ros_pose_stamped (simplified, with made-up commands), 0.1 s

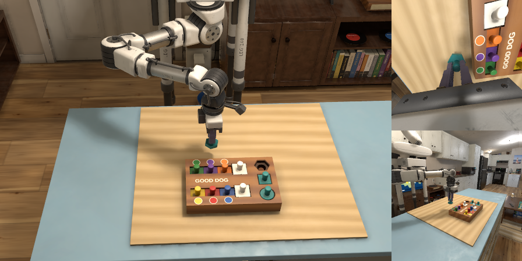R 644 6 102, 0 0 -100, 100 6 0, 16. Base. Camera 1606 -74 1093, -71 2 -71, 3 100 0
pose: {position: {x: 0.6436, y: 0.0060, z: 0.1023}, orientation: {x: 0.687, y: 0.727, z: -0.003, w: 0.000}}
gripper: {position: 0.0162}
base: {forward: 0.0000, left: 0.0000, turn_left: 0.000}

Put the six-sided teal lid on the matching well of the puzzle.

pose: {position: {x: 0.6678, y: 0.0520, z: 0.1020}, orientation: {x: 0.691, y: 0.722, z: 0.000, w: -0.003}}
gripper: {position: 0.0069}
base: {forward: 0.0000, left: 0.0001, turn_left: 0.000}
